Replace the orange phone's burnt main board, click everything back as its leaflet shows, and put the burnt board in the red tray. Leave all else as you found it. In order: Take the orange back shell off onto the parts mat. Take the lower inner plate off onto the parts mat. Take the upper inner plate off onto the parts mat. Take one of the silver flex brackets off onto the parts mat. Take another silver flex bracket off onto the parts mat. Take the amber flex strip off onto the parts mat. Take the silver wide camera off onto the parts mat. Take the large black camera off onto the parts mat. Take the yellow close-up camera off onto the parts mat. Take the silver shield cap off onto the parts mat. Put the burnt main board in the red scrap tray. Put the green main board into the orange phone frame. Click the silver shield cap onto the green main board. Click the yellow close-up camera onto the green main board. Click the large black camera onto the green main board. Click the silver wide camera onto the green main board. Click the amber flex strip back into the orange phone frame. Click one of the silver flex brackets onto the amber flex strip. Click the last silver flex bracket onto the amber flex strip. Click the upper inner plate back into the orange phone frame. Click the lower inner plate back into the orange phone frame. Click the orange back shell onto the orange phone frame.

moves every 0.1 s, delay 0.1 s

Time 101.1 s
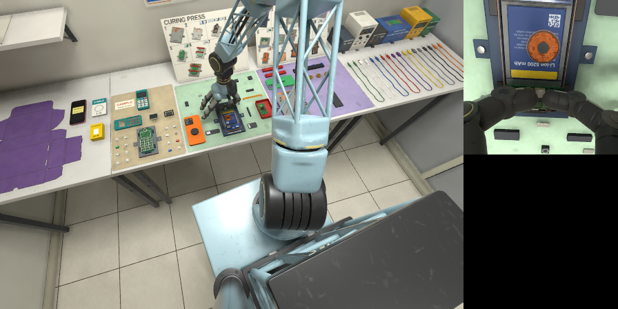C563 R494696419500600500404500472004t500484658i530614666m500512660r470610668e536530369

hold
hold
R500503501t500504498m500495498
R501505501t500505497i500498502m500492496r500496503
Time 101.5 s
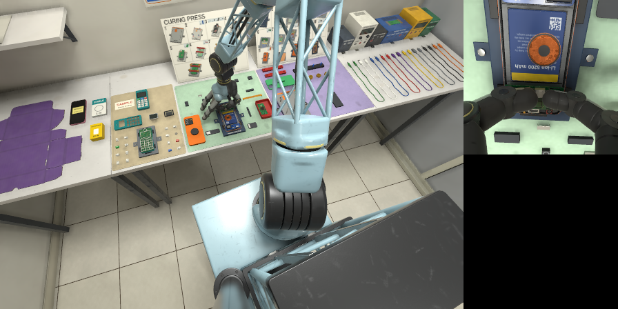C563 R494696419500600500404500472004t500484658i530614666m500512660r470610668e536531370

R501506501t500506497i500495503m500491496r500493504
R500504500r500492505
Rr500492505
R498501499i500502499m500491495r500492504
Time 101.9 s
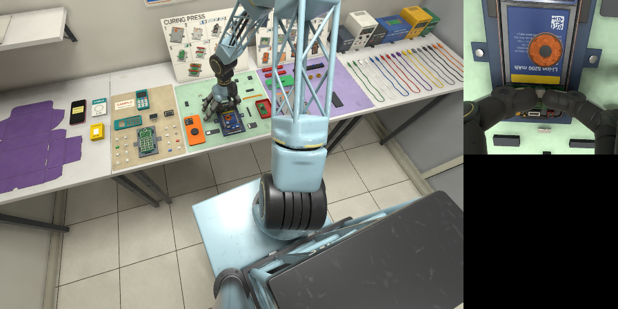C563 R494698419500600500404500472004t500484658i530607671m500512661r470604671e535532371

R498500499
R498500499
Rr500498501
R500500498
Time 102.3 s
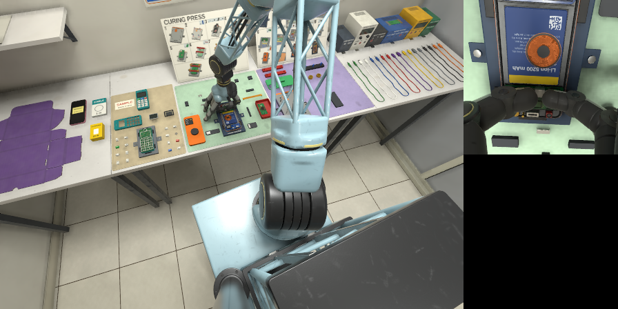C563 R494699419500600500404500472004t500484659i530607671m500512661r470596675e535532371

hold
R501500497
R501500498
hold
